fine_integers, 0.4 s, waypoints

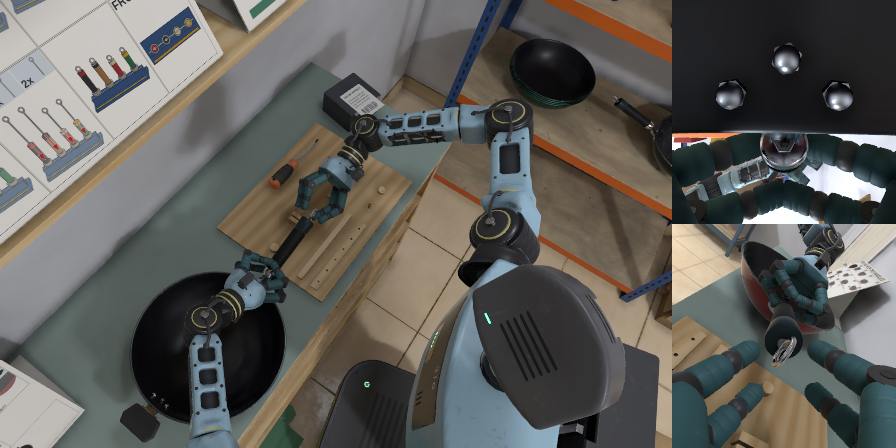R 439 -276 144, 25 92 -31, 78 0 62, 34, tips 19 -25 131, 19 25 131, -19 24 131, -19 -24 131. L 465 -136 114, -24 -90 -37, 97 -26 0, 19, tips 19 18 108, 19 -18 107, -19 -4 107, -19 4 106. Base. Camera 275 225 1090, 9 -46 -88, -93 -36 9
43930,-27633,14357,-12229,-19435,-15963,3360,1888,-2485,13108,1857,2495,13139,-1857,2420,13088,-1857,-2441,13093,46517,-13608,11394,17121,13115,-11582,1944,1857,1774,10756,1857,-1789,10743,-1857,-443,10653,-1857,436,10602,0,0,0

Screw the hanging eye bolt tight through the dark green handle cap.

44690,-27301,16016,-1048,-27850,-19664,3345,1890,-2526,13129,1857,2572,13092,-1857,2429,13083,-1857,-2472,13100,46515,-13568,11436,17140,13118,-11580,443,1857,69,9464,1857,702,8052,-1857,1626,8341,-1857,-1561,8306,0,0,1
